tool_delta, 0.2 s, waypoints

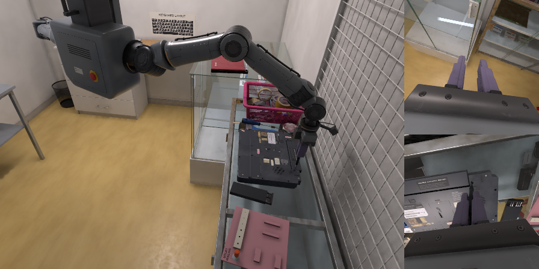R 410 671 773, 0 100 0, -11 0 -99, 9. L -384 593 1592, 74 67 3, 4 0 -100, 26. Base. Camera 1758, 1 60 80, 100 -2 0

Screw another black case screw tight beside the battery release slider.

R500500500500500500492 L500500500 B500500500
